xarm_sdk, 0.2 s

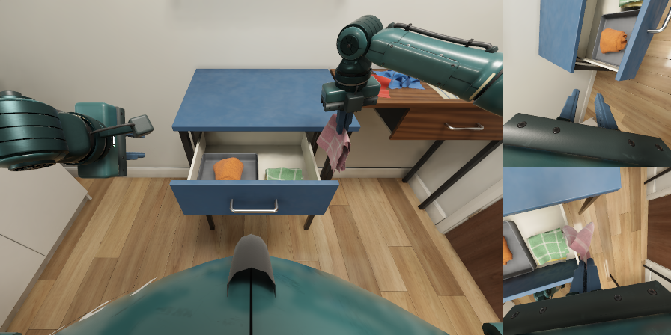R 544 -236 258, 0 -17 -99, 0 -99 17, 3. L 425 232 307, 71 -2 -70, -70 0 -71, 30. Base. Head 0 48. Camera 108 0 591, 67 0 -74, 0 -100 0
right.set_servo_cartesian([543.6, -235.6, 258.1, 170.2, 0.2, -0.1])
right.set_gripper_position(20)
left.set_servo_cartesian([425.4, 231.6, 307.2, -134.7, -0.5, -90.7])
left.set_gripper_position(230)
base.move(0.0, 0.0, 0.0)
head.move(-0.1, 48.0)

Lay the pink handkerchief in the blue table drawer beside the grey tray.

right.set_servo_cartesian([543.5, -253.3, 236.4, 168.5, 0.2, -0.2])
right.set_gripper_position(35)
left.set_servo_cartesian([425.5, 231.7, 307.2, -134.7, -0.5, -90.7])
